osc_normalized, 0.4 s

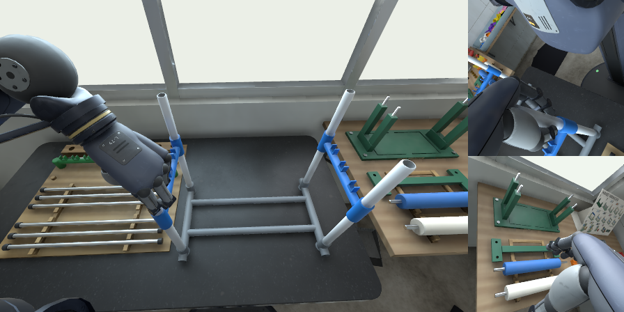R 380 -440 344, 0 0 -100, 88 -48 0, 96, tips 15 -12 123, 21 106 124, 4 106 125, -13 107 122, -28 104 102. L 276 167 306, 4 4 -100, 37 93 5, 12, tips 14 -33 125, 23 -59 125, 6 -61 125, -10 -43 56, -22 -42 51. Base. Head 6 49. Camera 127 7 610, 66 6 -75, 10 -100 0

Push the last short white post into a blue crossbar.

[0.000, 0.000, 0.000, 0.000, 0.000, 0.000, -1.00, 0.000, 0.000, 0.000, 0.000, 0.000, 0.000, 0.000, 0.000, 0.000, 0.000, 0.000, 0.000, 0.000, 0.000, 0.000, 0.002, 0.001, -0.070, 0.000, 0.000, 0.000, 0.99, 0.012, -0.010, -0.004, 0.000, 0.000, 0.000, 0.000, 0.000, 0.000, 0.000, 0.000, 0.000, 0.000, 0.000, 0.000, 0.000, 0.000, 0.000, 0.000, 0.000]
